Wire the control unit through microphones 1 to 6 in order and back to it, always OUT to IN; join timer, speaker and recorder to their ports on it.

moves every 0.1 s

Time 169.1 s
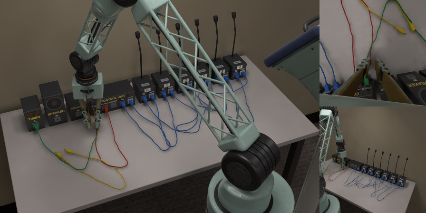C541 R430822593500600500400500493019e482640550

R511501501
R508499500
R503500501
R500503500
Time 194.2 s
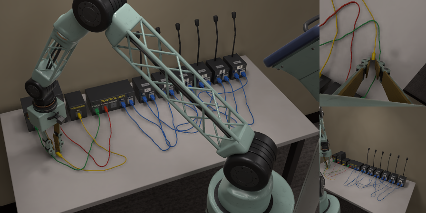C541 R395825556499600501433500426019e460647526

R512500490
R512500489
R512499490
R507500494
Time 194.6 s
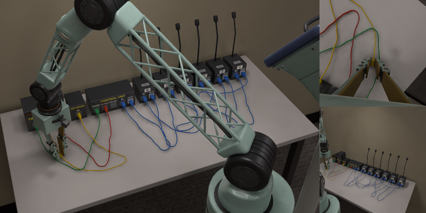C541 R400825551499600501433500426019e462644524

R502500498
hold
hold
R500501500499500500481
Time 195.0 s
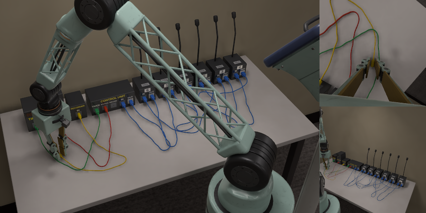C541 R400825551500600500433500426019e462644524

hold
R500500500500500500500
hold
hold
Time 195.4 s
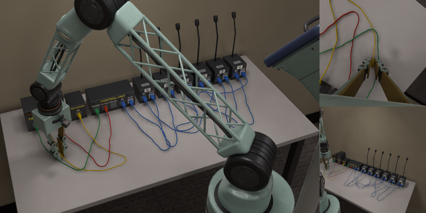C541 R400825551500600500433500426012e462644524

hold
hold
hold
R500500500500500500510
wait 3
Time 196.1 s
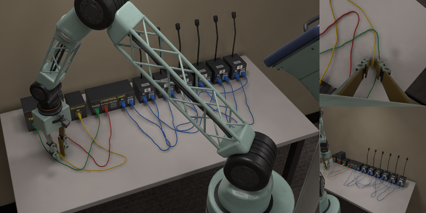C541 R400825551500600500433500426022e462644524

hold
hold
hold
hold
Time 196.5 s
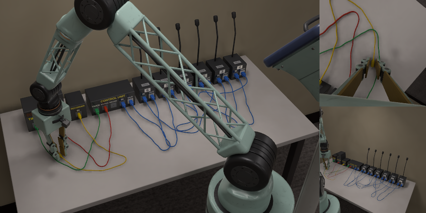C541 R400825551500600500433500426022e462644524

R501494500
R501487499
R501478499
R499474501500500500497
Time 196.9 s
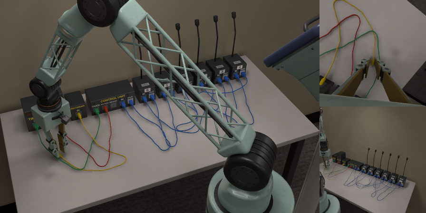C541 R400819551499600500433500426022e465641523

R494473506
R489477510
R487488511
R489495510
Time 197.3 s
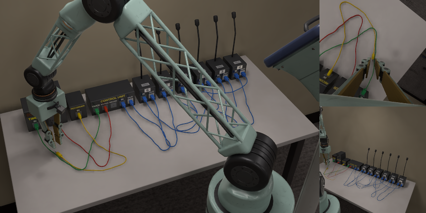C541 R396811555500600500433500426019e468637522

R493501507
hold
hold
hold
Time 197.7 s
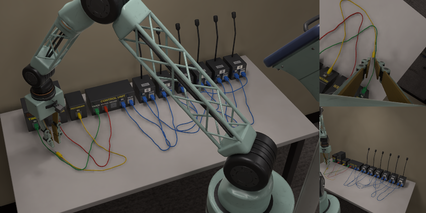C541 R395811556500600500433500426019e467639523

hold
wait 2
R498500506
R497501513
R496508520
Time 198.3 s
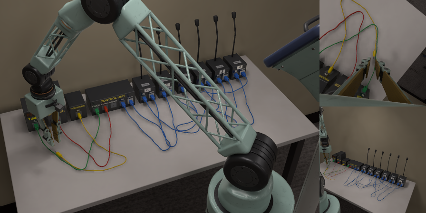C541 R395811558500600500433500426019e467639525

R496517521500501500500
R496527515
R499530506500501500500
R500526500
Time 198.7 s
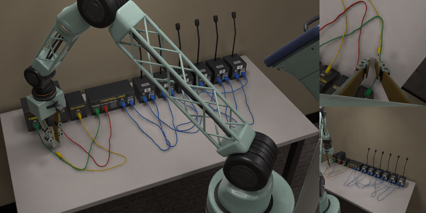C541 R393821564500600499432500427019e462647530

R501518499
R500508500
R499502499
R497500497
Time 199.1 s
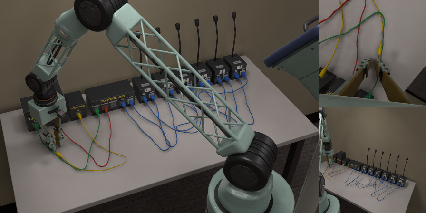C541 R393826564500600500432500427019e460649531

R494501493
R493500492
R493500492
R494500494
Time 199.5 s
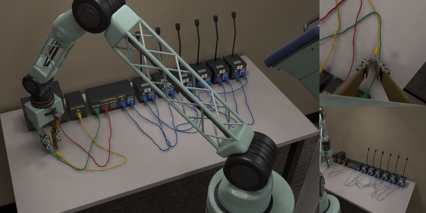C541 R391826561500600500432500427019e459650529

R495500495
hold
R499500499
hold
hold
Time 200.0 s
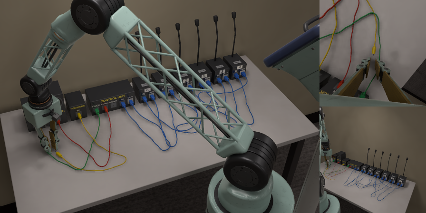C541 R390826560500600500432500427019e458650528

R505500496
R509500492
R513499489
R513500488
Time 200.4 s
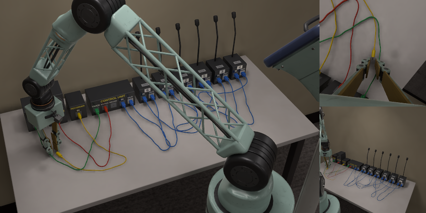C541 R393826557500600500432500427019e459648527

R514499488
R513500488
R513500489
R511500490
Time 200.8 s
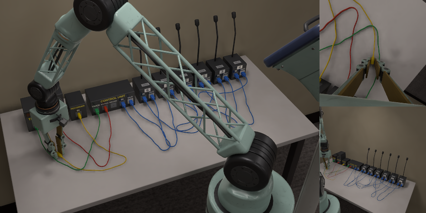C541 R398826552499600500432500427019e461645524

R507499494
hold
hold
R500501500500500499481
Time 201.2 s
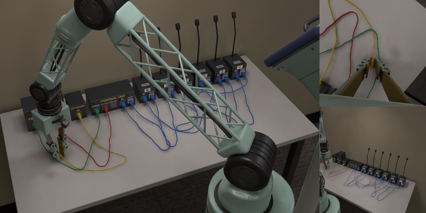C541 R400825551500600500432500427019e462644524

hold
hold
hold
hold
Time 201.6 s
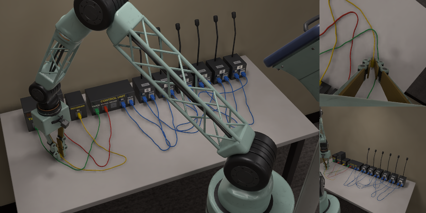C541 R400826551500600500432500427012e461644524

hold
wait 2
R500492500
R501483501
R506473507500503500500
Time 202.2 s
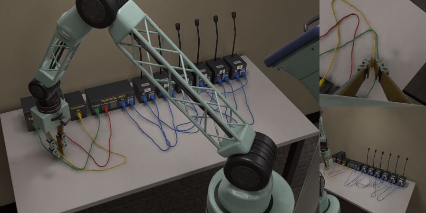C541 R400821551500600500431500427013e463642523

R513471515500505500500
R524476527499507500500
R532487536499508500500
R536496541499508499500
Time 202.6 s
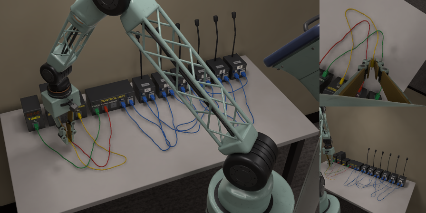C541 R411813563499600499424498435012e473635527

R537499542500507499500
R537500542501508498500
R536500541502508498500
R536500541502508498500
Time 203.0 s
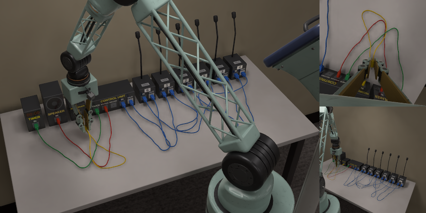C541 R426813580499600499417499444012e482633539

R536500541501507499500
R536501541501507499500
R536500541501508499500
R537500541501508499500
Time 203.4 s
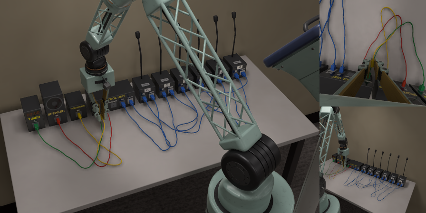C541 R441813597499600499412498453012e491633549

R536501541501508499500
R531506538501507498500
R524511534501506498500
R513515523
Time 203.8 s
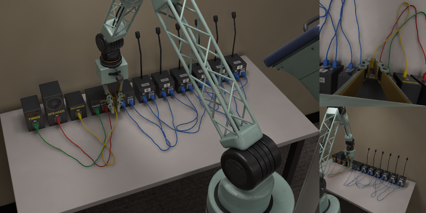C541 R453815612500600498408499462012e499635560

R504515513502502499500
R499511505
hold
hold
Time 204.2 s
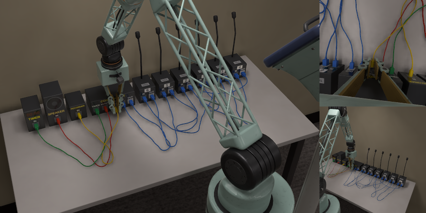C541 R453819614500600500407500463012e497638563

hold
hold
R500500500
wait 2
R500500501
R499500503
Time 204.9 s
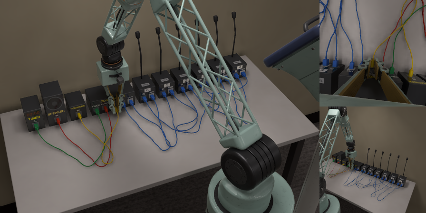C541 R453819614500600500407500463012e497638563

R498500504
R498500505
R498500505
R498500505
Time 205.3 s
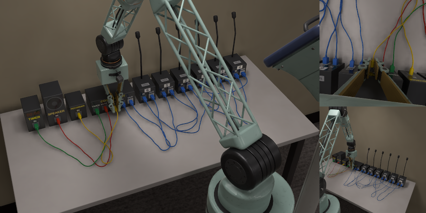C541 R452819616500600499407500463012e497639564

R498500505
R498500506
R498500506501499501500
R498500506
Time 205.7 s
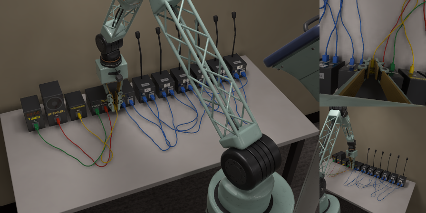C541 R452819618500600500408500462012e497640565

R497500506502500501500
R497500506
R497500507
R497500507502500501500
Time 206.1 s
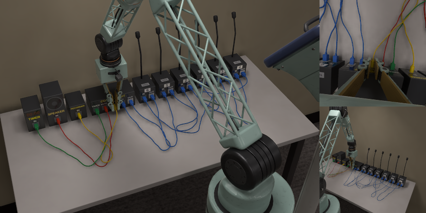C541 R451819619500600499407500462012e497640565

hold
hold
R499500503501500501500
R500500500500500501500
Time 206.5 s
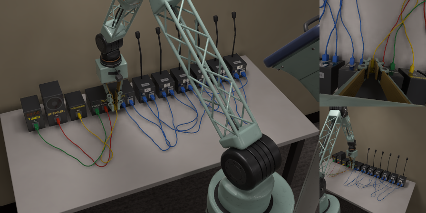C541 R451819619499600499407499462012e497640565

R500500499
hold
hold
R501500499500500500519
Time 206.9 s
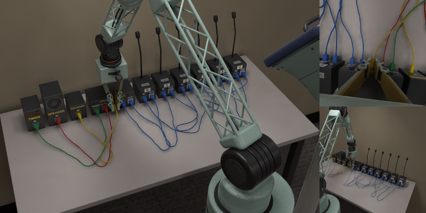C541 R451819619500600500407500462012e497640565

hold
hold
hold
hold
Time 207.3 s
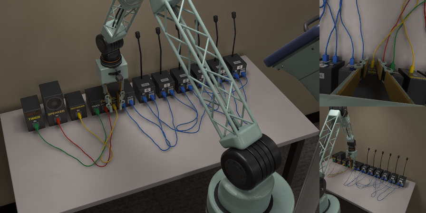C541 R452819618500600500407500462031e497639565

hold
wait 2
R501492499
R502482496
R505468490
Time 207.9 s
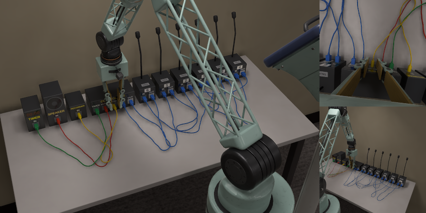C541 R452814617500600500407500462031e498637563

R509460485500500500534
R516455477
R522456472
R525458468
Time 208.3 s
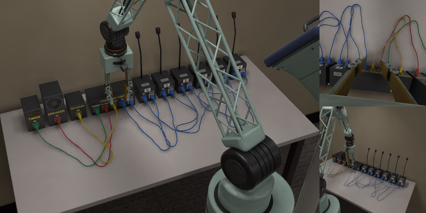C541 R459796607499600501407499462065e508623550

R526460467
R525463467
R523466470
R517474477
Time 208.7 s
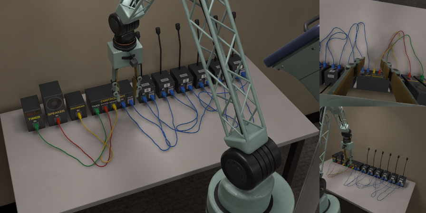C541 R469781594498600502407499462065e521610535

R511483485
R506493493
R502498497
R500500500
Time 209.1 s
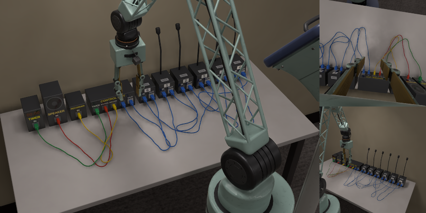C541 R471778592499600501407500462065e525607530

hold
hold
hold
hold
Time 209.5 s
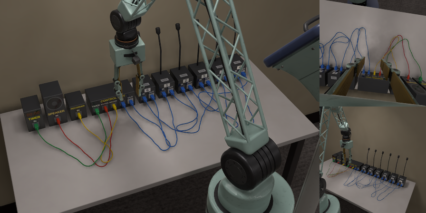C541 R471778592500600500407500462065e524607531

hold
hold
hold
hold
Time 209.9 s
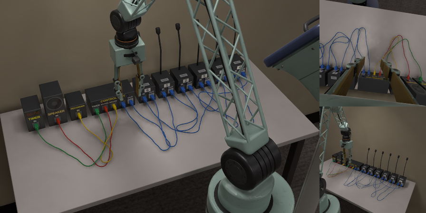C541 R471778592500600500407500462065e524607531

hold
hold
hold
hold
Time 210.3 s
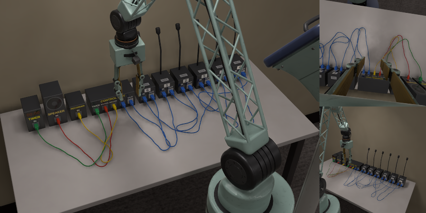C541 R471778592500600500407500462065e524607531

done
